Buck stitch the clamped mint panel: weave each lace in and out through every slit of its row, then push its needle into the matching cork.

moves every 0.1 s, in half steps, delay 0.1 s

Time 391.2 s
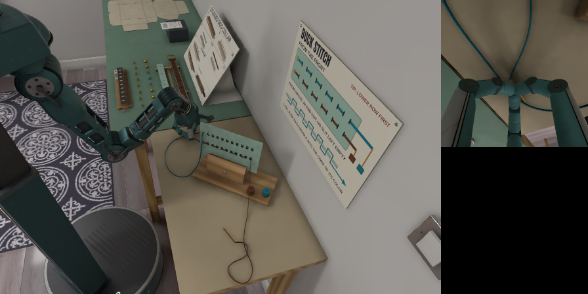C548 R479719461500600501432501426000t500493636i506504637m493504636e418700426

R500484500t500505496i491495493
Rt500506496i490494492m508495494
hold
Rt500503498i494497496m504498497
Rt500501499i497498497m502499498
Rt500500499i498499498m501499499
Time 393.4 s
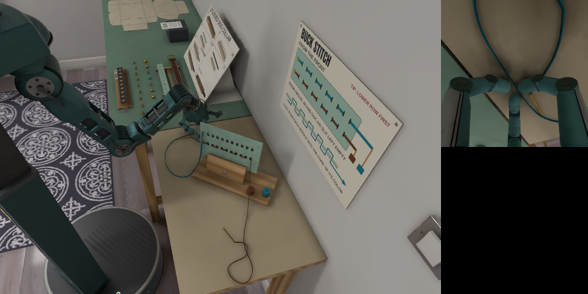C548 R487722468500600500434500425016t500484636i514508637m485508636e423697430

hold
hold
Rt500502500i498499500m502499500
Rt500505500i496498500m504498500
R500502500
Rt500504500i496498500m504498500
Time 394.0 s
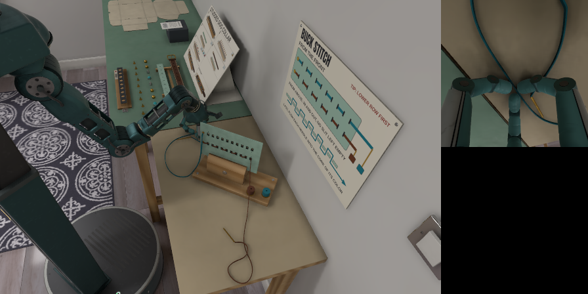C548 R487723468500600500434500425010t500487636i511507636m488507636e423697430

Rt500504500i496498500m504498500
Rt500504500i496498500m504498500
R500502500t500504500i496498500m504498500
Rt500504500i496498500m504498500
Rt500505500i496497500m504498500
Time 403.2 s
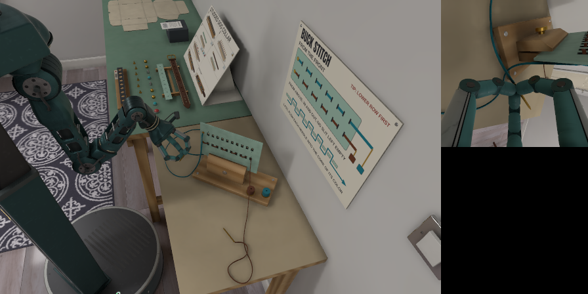C548 R480705422571560464516436425001t500493636i510506636m493504636e396705416

R521482468455452491500
R523482472455454491500
R523482476457454491500t500504497i493496496m505497496
R522482478456454493500
R522480480454454495500t500505496i491495495m506496495
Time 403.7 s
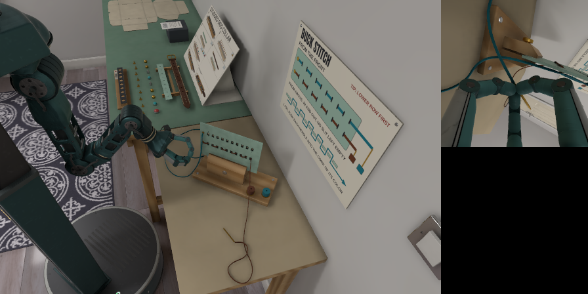C548 R486700414589541479533412467001t500493636i510506636m493504636e392705415

R522480482454454495500
R522482484454454495500t500506495i490494493m508496493
R522482484454456497500
R520480486454456497500i489493492m509495492
R518482486452456499500t500507494i488493492m510494492
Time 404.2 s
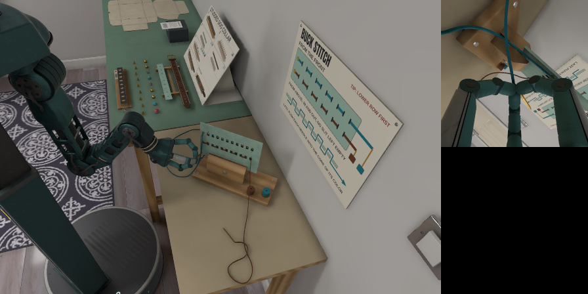C548 R492695410594533503532407520001t500493636i510506636m493504636e396705414

R517482488452456499500
R517482490452456501500t500508493i487492490m511494490
R515484490454456501500
R513486491454458501500t500509493i486492489m512493489
R511486495454458501500t500509492i485491488
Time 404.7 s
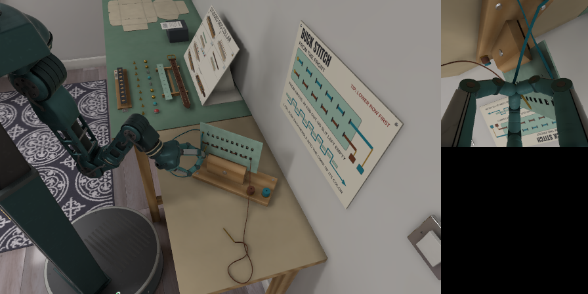C548 R497690407588540526513427567001t500493636i510506636m493504636e405704412

R510486499454458501500t500510492m513492488
R510488503458460502500i484491487m514492487
R508492505464466502500
R505496507470472501500t500511491i483490486m515491486
R503496506478478500500
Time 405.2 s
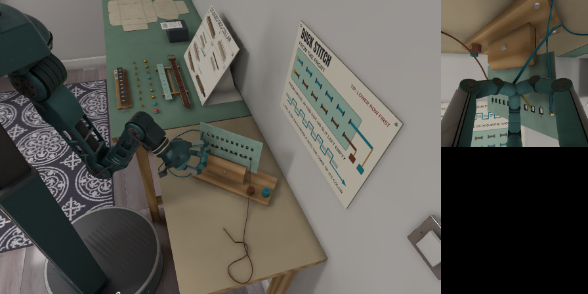C548 R499688407575554538485459590000t500494636i510506636m493504636e413702410

R501498506488486501500
R502498502494494499500t500510492i484491488m513492488
R502498500498498500500t500508494i487493491m510494491
R500500500t500505496i490494494m507496494
Rt500503498i494496497m504498497
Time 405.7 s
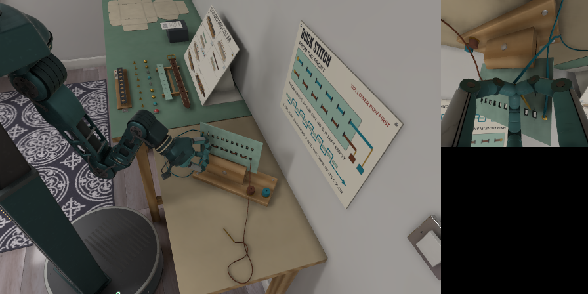C548 R500687408571559540474469591000t500494636i509505636m494504636e415701409

hold
hold
R501494506498500500500t500502498i495497497m503498497
R503490512496500500500
R504488515
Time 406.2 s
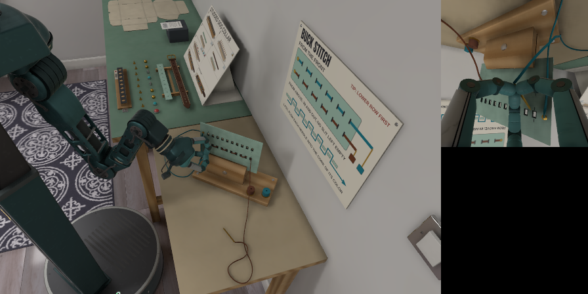C548 R500687409571559540474470592000t500493636i509505636m493504636e416701409

R502490514498500502500
R501490512
R501490510500498500500
R503490512502498498500
R503490512504500498500
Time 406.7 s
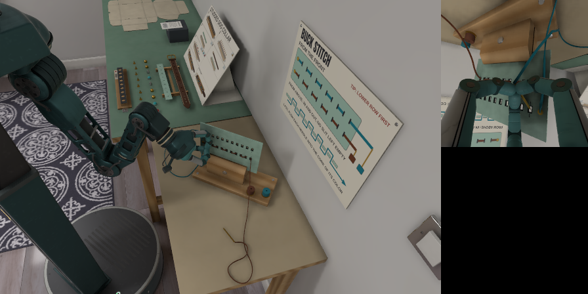C548 R500684412570560539474471592000t500493636i509505636m493504636e419700411

R501490512504500500500
R501492514506500501500
R501494510508500499500
R501496506508500499500
R500500504512500497500
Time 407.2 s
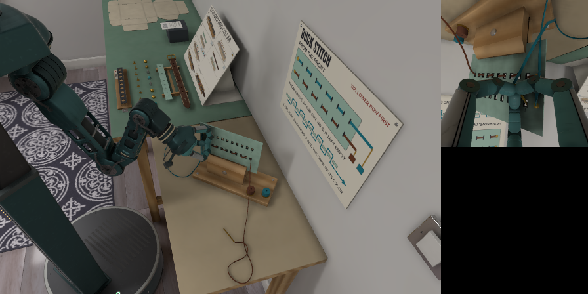C548 R501682416571557542473467591000t500493636i509505636m493504636e421699411

R500502504514500498500
R500502502512500499500
R500502502510500499500
hold
R500502502
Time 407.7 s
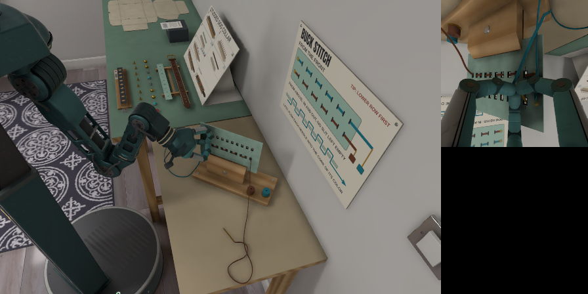C548 R501682416572552547473458587000t500493636i509505636m493504636e419700410

hold
hold
Rt500503498i494497497
hold
R502506500
R502510498
